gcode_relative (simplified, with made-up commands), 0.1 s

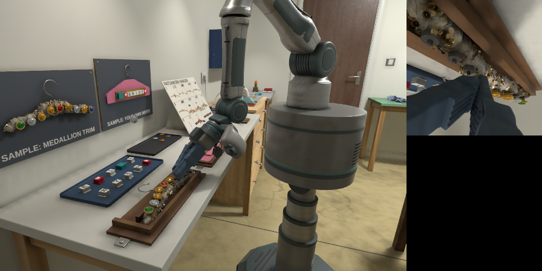R 186 550 55, 20 74 -65, -91 39 16, 0. Base. Camera -269 975 350, 62 -73 -29, -76 -65 0

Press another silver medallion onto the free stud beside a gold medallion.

G91 G1 X-0.3 Y-0.4 Z-3.0
